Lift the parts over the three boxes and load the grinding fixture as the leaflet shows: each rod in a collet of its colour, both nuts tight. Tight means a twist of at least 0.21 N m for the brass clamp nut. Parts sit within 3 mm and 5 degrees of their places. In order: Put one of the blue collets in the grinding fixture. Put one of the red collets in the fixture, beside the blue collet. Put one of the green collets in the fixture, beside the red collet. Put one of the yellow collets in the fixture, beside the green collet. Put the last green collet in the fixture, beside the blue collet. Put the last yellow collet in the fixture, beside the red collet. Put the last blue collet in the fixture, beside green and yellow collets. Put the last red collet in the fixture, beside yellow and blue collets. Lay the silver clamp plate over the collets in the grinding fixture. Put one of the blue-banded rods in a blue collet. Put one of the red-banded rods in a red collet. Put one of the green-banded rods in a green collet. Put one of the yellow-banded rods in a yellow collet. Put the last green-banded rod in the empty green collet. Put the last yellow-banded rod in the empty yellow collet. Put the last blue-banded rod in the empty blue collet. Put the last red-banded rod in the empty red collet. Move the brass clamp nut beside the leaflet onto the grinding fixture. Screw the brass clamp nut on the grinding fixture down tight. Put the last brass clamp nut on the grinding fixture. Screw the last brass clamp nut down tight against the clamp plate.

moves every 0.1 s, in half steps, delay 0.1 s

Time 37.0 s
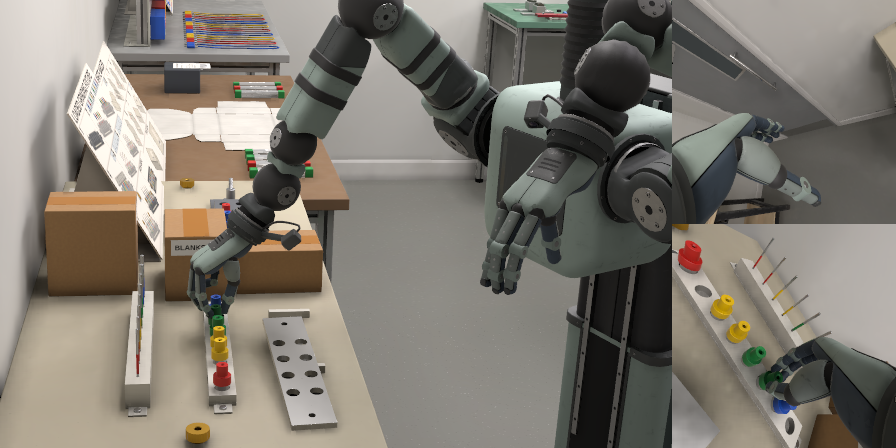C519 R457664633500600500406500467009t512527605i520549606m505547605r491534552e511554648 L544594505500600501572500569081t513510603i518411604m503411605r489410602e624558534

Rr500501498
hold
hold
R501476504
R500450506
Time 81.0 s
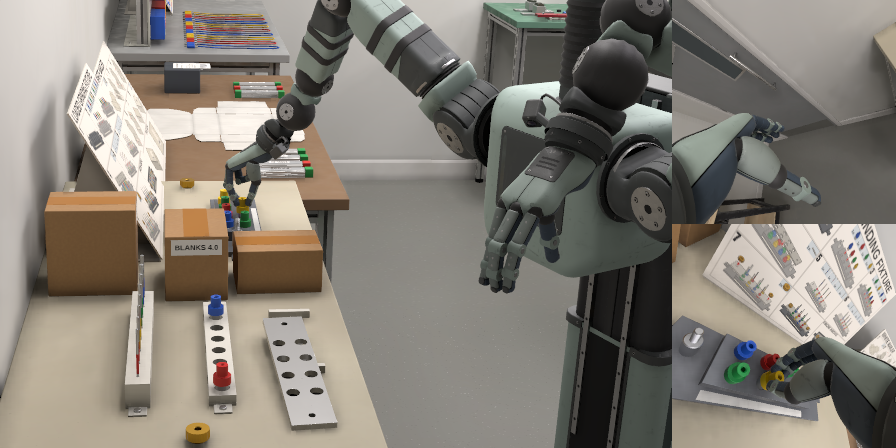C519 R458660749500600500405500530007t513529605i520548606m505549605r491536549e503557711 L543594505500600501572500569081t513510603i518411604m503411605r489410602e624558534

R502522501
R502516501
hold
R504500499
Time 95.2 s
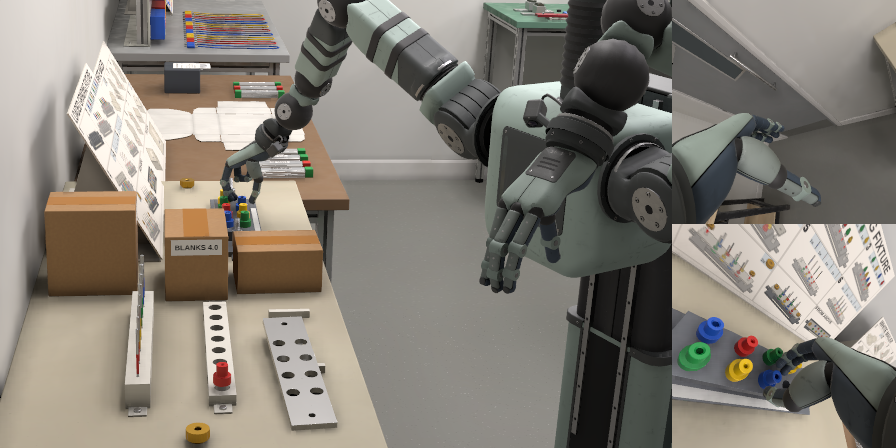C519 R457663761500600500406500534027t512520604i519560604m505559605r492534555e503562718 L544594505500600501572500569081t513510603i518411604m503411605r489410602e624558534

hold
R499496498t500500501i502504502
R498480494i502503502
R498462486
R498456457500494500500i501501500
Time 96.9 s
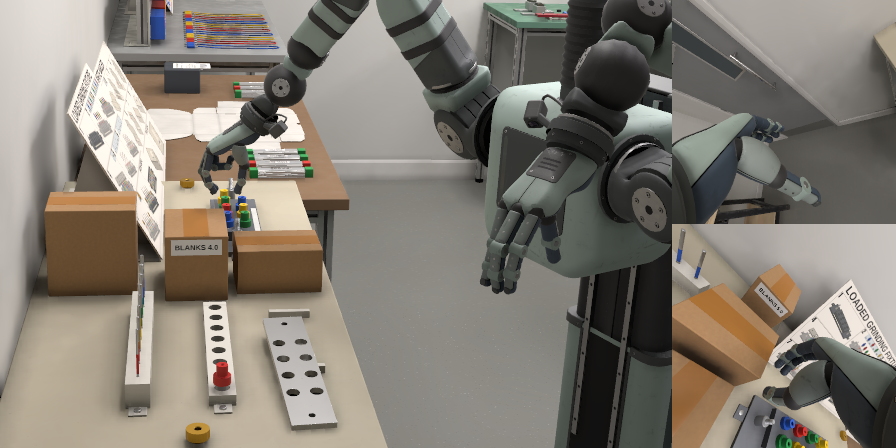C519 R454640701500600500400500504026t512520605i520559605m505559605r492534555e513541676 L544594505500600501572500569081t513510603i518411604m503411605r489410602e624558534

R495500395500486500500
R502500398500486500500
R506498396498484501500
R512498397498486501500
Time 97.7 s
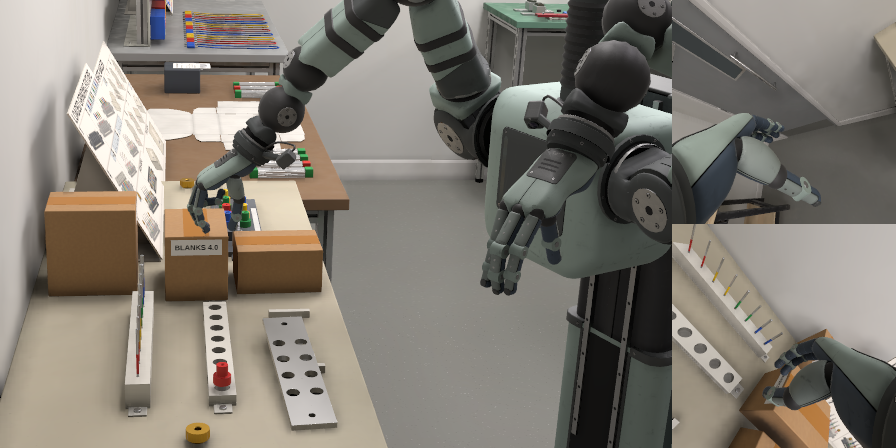C519 R456641656500600500402500483026t512520605i520559605m505559605r492534555e525543650 L544595505500600501572500569081t513510603i518411604m503411605r489410602e624558534

R511516401500484500500e496496509
R512518399500484500500e491506496
R512516399498484501500e488512489
R514518396498484501500e483516486
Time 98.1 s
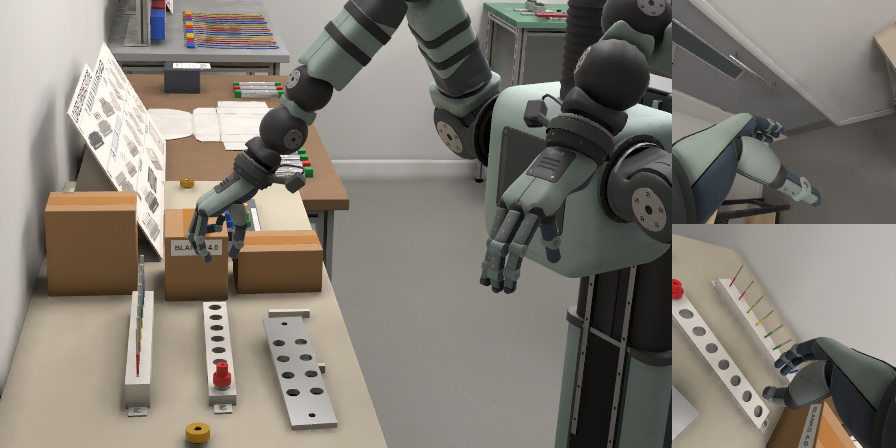C519 R459644634500600500404500471026t512520605i520559605m505559605r492534555e526542652 L544594505500600501572500569081t513510603i518411604m503411605r489410602e624558534

R512518397500484500500e479520483
R511518401500484500500e474524482
R513518401498484501500e476528476
R513518401498486501500e476532474
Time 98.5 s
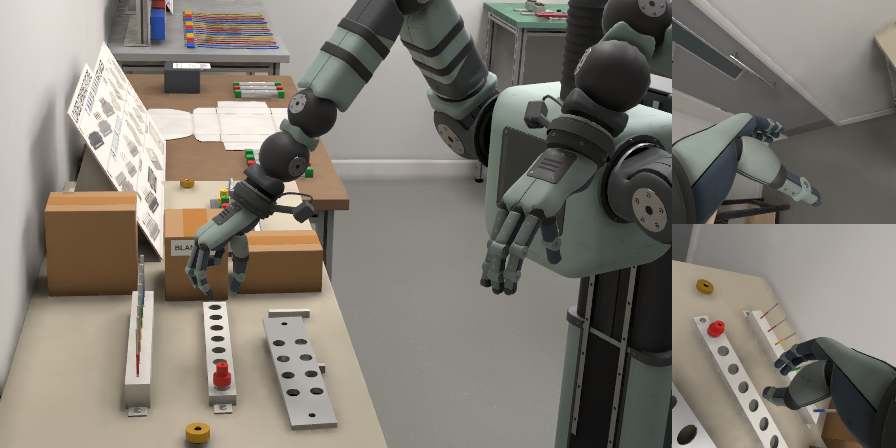C519 R461648612500600500408500460026t512520605i520559605m505559605r492534555e522546648 L544594505500600501572500569081t513510603i518411604m503411605r489410602e624558534

R511518401500486500500e472538475
R510518412500486500500e472538477
R511518428498486501500
R508524454
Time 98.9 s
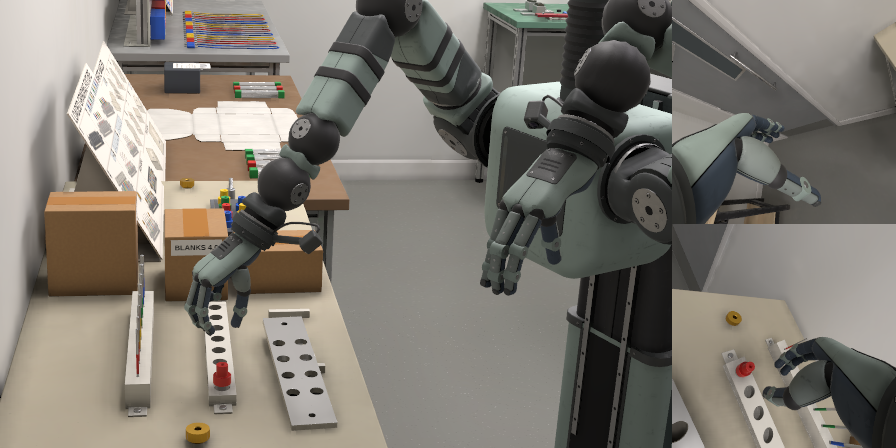C519 R463652591500600500413500451026t512520605i520559605m505559605r492534555e517553643 L544594505500600501572500569081t513510603i518411604m503411605r489410602e624558534

R504530478e483532484
R501520496
hold
hold
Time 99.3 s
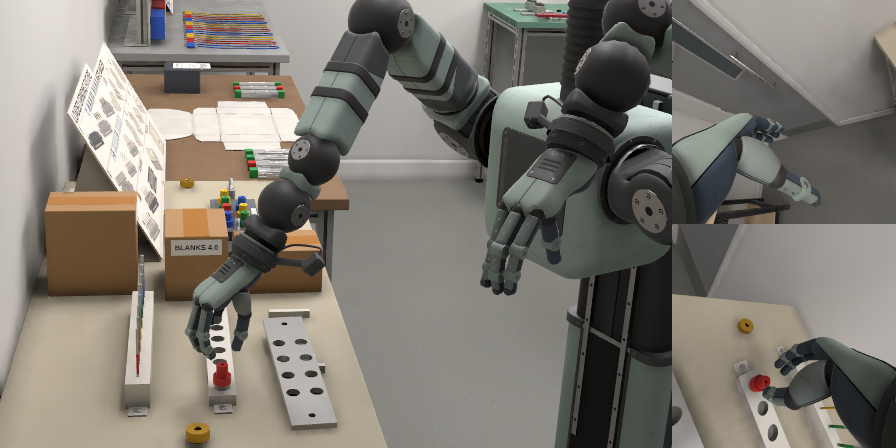C519 R464657586500600500414500448026t512520605i520559605m505559605r492534555e514558640 L544595505500600501572500569081t513510603i518411604m503411605r489410602e624558534

hold
hold
R501500502
R501508502t500505499i500498500m500497500
R499522502t500506499i500496500m500495500
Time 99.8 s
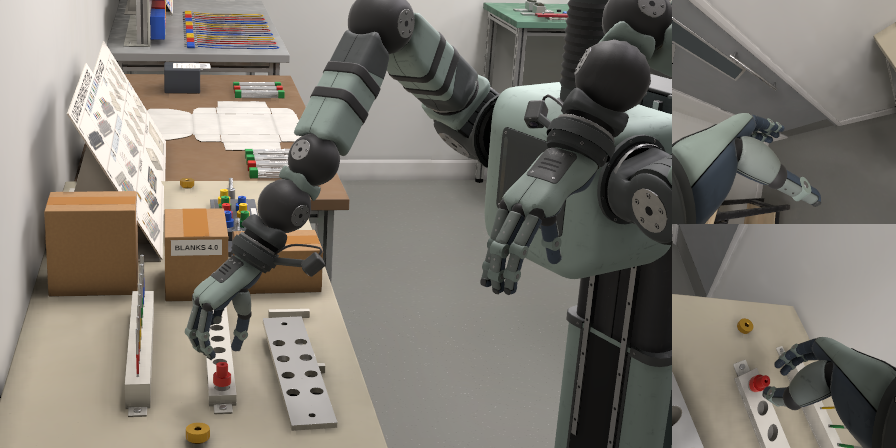C519 R464657586500600500414500448026t512520605i520559605m505559605r492534555e514558640 L544594505500600501572500569081t513510603i518411604m503411605r489410602e624558534

R499532502t500506500
R499534502i500496500m500495500e473528500
R499524502t500503500i500496500m500495500e473524506
R499510504500500500500t500505500i500496500m500495500e485512504
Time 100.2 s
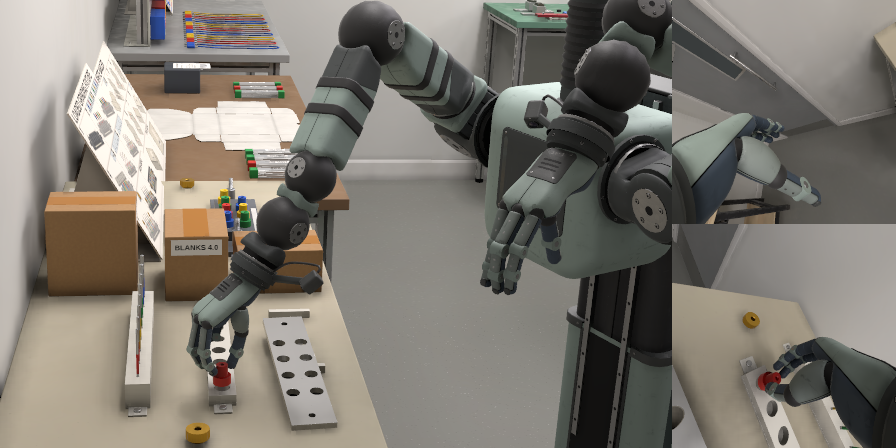C519 R464663586500600500414500448016t512526605i520555605m505553605r492534555e511563638 L544594505500600501572500569081t513510603i518411604m503411605r489410602e624558534

Rt500505500i500496500m500495500
Rt500499500i500496500m500495500
R501500502i500495500m500500499
Rt501506498i500500499m500499499
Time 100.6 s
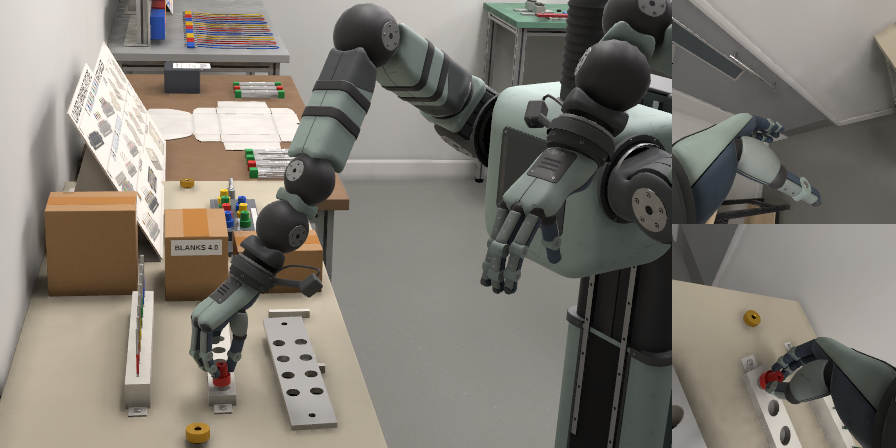C519 R464664586500600500414500448010t512526605i520550605m505548605r492534555e509564639 L544594505500600501572500569081t513510603i518411604m503411605r489410602e624558534

Rt501513497i499500499m500499499r500500498
hold
Rt501509497i499498499m500497499r500500497
Rt500507498i500496499
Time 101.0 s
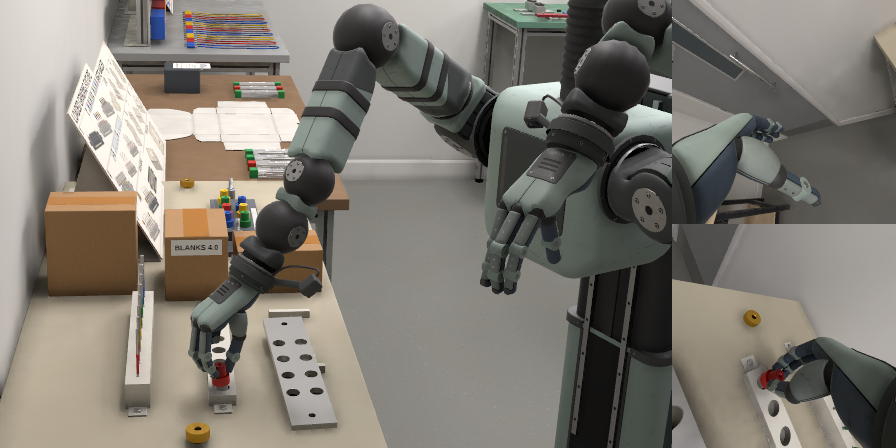C519 R463665586500600500414500448008t513529604i520551605m505549605r492534554e509564639 L544594505500600501572500569081t513510603i518411604m503411605r489410602e624558534

Rr500500498
Rr500500498
hold
R501496502r500500498
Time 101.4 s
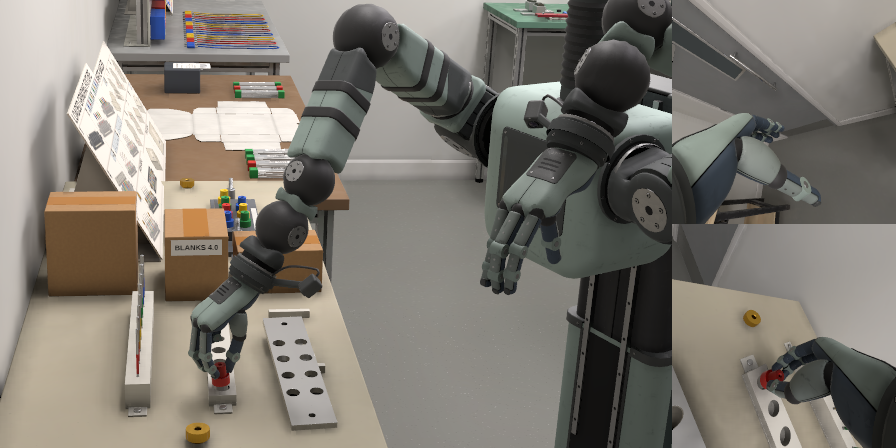C519 R463665586500600500414500448008t513529604i520551605m506549605r492534551e509564639 L544594505500600501572500569081t513510603i518411604m503411605r489410602e624558534

R501476504
R501456510
R497448538500504500500r500501499
R495454570500510500500
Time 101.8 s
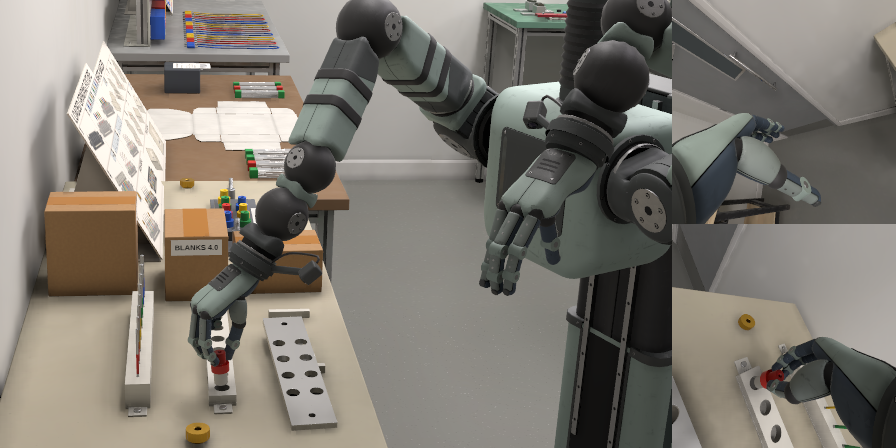C519 R463660586500600500414500448008t513529604i520551605m506549605r492534550e510560641 L543595505500600501572500569081t513510603i518411604m503411605r489410602e624558534

R491458592500514500500
R488460603500514500500
R489462605500514500500
R490464603500516500500
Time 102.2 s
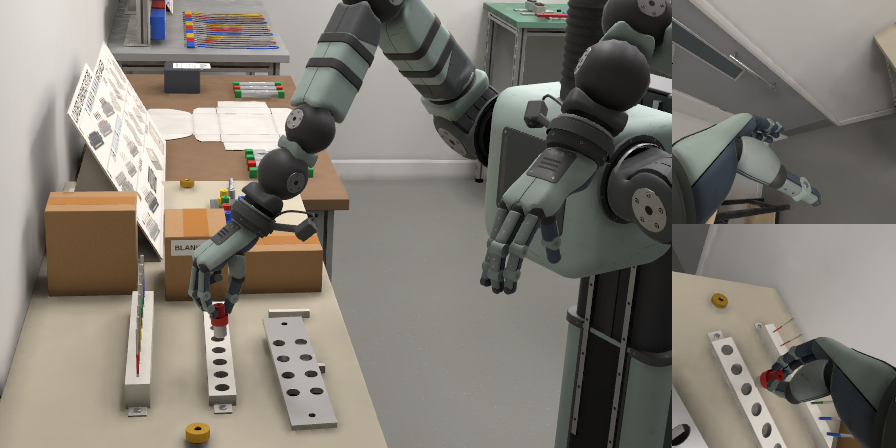C519 R461651604500600500410500456008t513529604i520551605m506549605r492535549e512550653 L544594505500600501572500569081t513510603i518411604m503411605r489410602e624558534

R488462603500516500500
R489462605500516500500
R489462607502514499500
R489462605502514499500
